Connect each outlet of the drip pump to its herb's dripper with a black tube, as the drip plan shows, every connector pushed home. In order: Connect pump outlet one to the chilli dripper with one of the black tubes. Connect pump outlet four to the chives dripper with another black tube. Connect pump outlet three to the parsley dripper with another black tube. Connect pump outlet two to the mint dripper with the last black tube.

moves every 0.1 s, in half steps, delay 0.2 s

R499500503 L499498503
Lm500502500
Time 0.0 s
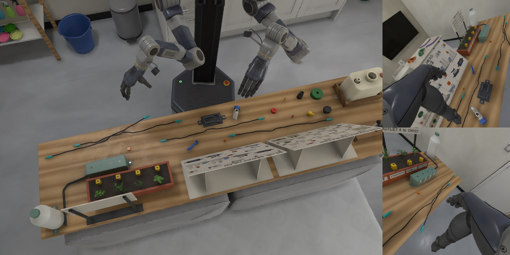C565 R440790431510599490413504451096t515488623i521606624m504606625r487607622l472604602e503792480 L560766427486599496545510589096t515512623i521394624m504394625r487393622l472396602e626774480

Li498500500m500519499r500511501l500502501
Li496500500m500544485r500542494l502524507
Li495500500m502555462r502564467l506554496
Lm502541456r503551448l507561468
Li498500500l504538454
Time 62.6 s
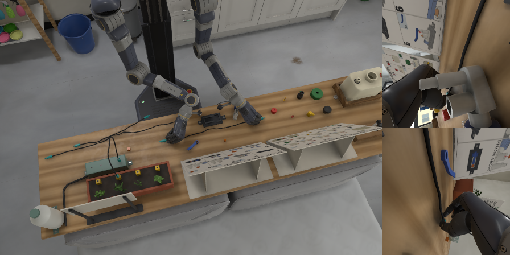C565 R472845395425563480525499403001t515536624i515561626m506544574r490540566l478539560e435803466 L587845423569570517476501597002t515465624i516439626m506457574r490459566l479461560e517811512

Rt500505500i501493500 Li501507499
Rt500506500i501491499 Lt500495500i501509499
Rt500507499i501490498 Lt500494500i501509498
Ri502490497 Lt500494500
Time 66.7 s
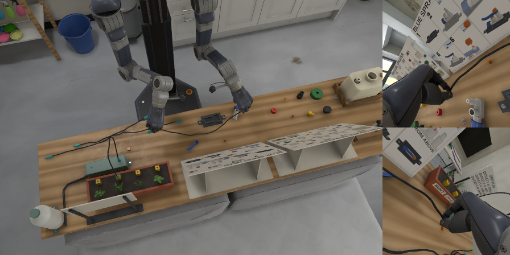C565 R457816395468594488504488401000t515539625i516554626m506545563r490543556l478542551e422809475 L563817421525597499456512589000t515461625i516445626m506455563r490457556l478458551e518810508

R470486500497510465500 L447486494482490530500
R472486499498510467500 L446486493482490530500
R473486501498510467500 L444488494484490529500
R475486500500510466500 L444486494483490527500
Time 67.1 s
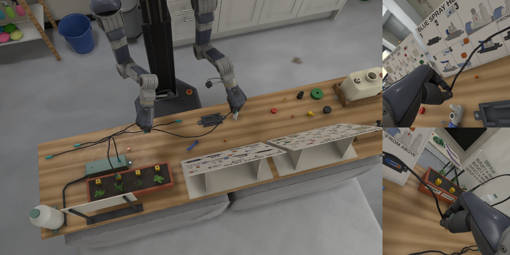C565 R451813394493599488492487401000t515539625i516554626m506545563r490543556l478542551e418810480 L551813419503599486446513583000t515461625i516445626m506455563r490457556l478458551e517810509

R478486501499510464500 L442486493481490528500
R479486502497510465500 L441488491482490530500
R479486502498512467500 L439488492482490530500
R480488502498512467500 L436488491481490528500
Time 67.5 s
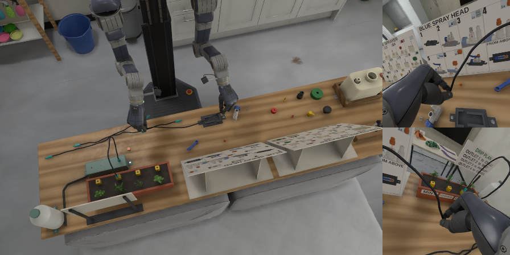C565 R447810394519597486481490402000t515539625i516554626m506545563r490543556l478542551e416810484 L537810416483595473437511577000t515461625i516445626m506455563r490457556l478458551e515811513

R483488502498510467500 L436488491481490528500
R486488503498510467500 L436488491482490530500
R488490502497510470500 L442490493485490526500
R490492503497508474500 L451492493486492521500
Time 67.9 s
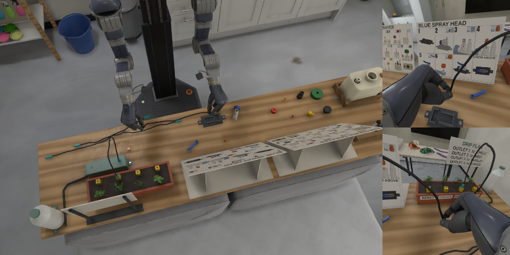C565 R443807394542589482471495404000t515539625i516554626m506545563r490543556l478542551e414811489 L523808414465584458430506571000t515461625i516445626m506455563r490457556l478458551e515811519

R493494504499506482500 L465494494491494516500
R495496503499504489500 L477496499494498510500
L491498500
R499498503499500498500 L498498501498500501500
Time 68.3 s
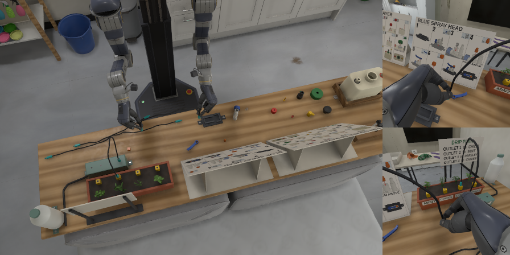C565 R442805394557579478464500407000t515539625i516554626m506545563r490543556l478542551e413811494 L511805411455572448425500566000t515461625i516445626m506455563r490457556l478458551e515810523

hold
hold
hold
hold
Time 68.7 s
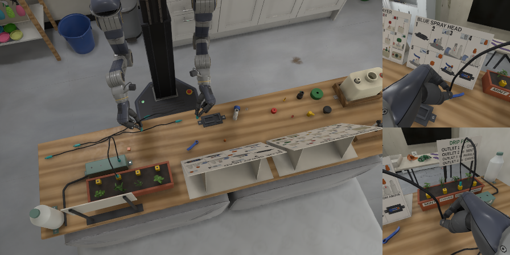C565 R441805394559578477464500407000t515539625i516554626m506545563r490543556l478542551e413811495 L510805411454571447424500566000t515461625i516445626m506455563r490457556l478458551e515810524

R501500502
R504500503 L502500504
hold
hold
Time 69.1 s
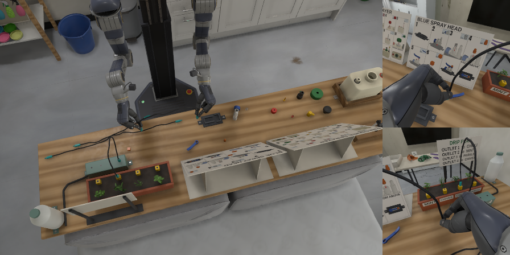C565 R441805394559578477464500407000t515539625i516554626m506545563r490543556l478542551e413811495 L510805411454571447425500566000t515461625i516445626m506455563r490457556l478458551e515810524

hold
hold
B500496500
B500487500
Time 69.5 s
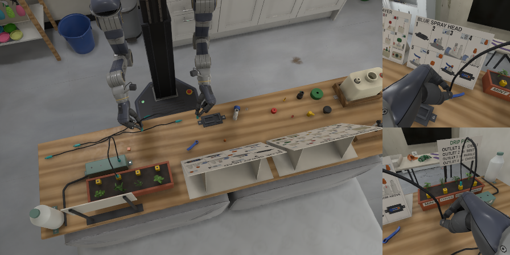C565 R442805394559578477464500407000t515539625i516554626m506545563r490543556l478542551e413811495 L510805411454571447425500566000t515461626i516445626m506455563r490457556l478458551e515810524

B500475500
B500463500
B500453500
B500445500
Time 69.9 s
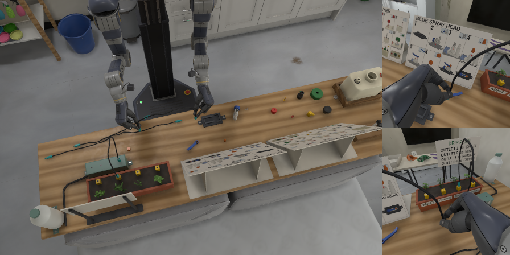C565 R438805393558578477464500407000t515539625i516554626m506545563r490543556l478542551e407811494 L506806410453571447424500566000t515461625i516445626m506455563r490457556l478458551e509810523

B500441501
L501498502500498500500 B500440501
B500441500
B500444500
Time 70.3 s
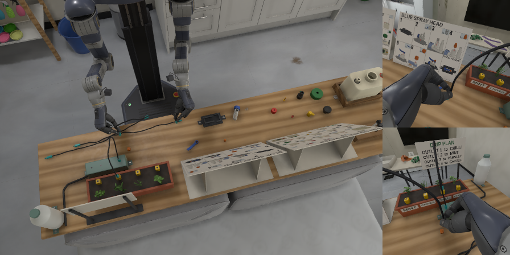C565 R414805387559578477464500407000t515539625i516554626m506545563r490543556l478542551e385811488 L482805404454571447425500566000t515461625i516445626m506455563r490457556l478458551e487810517

L501500502 B500450500
B500459500
B500470500
B500482500
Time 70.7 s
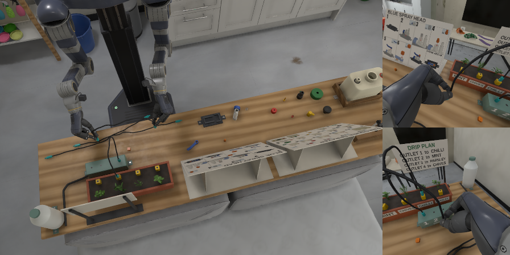C565 R389805381559577477464500407000t515539625i516554626m506545563r490543556l478542551e360811482 L457805398455571446424500565000t515461625i516445626m506455563r490457556l478458551e462810511

hold
hold
hold
hold
